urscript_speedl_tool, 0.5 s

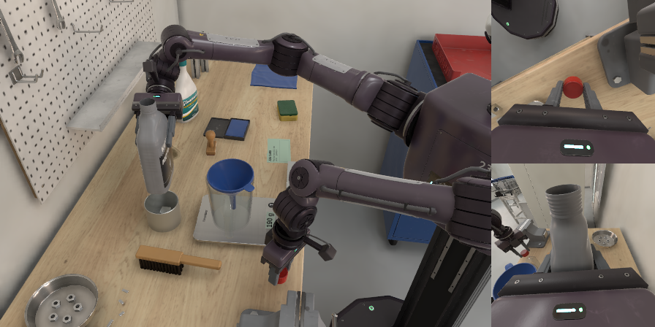R -211 563 749, -1 39 -92, -100 0 2, 57. L 74 785 551, -9 100 1, -63 -5 -77, 38. Camera 1739, 0 64 77, 100 0 0

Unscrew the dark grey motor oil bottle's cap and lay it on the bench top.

speedl(in_tool([-0.167, 0.082, -0.150, -0.34, 0.00, 0.14]), a=5) # right
rq_move(145) # right
speedl(in_tool([0.005, 0.001, 0.064, 0.00, 0.00, 0.00]), a=5) # left
rq_move(189) # left
